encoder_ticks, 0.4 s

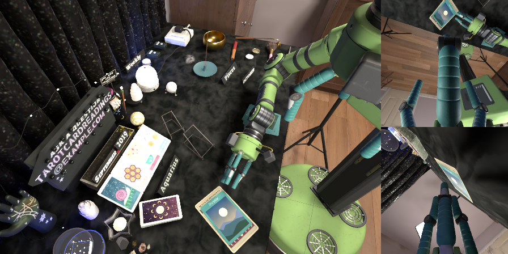R joints 11 44 -37 119 19 -30 119, 519 -103 51, 77 52 -37, -36 -13 -93, 28. L joints 144 -6 -132 41 -24 108 -144, 477 18 456, 0 0 -100, 0 -100 0, 102. Torso joints 650. Camera 733 127 715, -23 -56 -80, -91 40 -2
2168,2543,1628,3398,2264,1701,3403,28,3681,1982,550,2517,1774,3271,415,102,650

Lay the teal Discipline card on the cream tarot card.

2224,2650,1666,3498,2364,1636,3442,80,3682,1985,550,2524,1773,3267,416,102,651
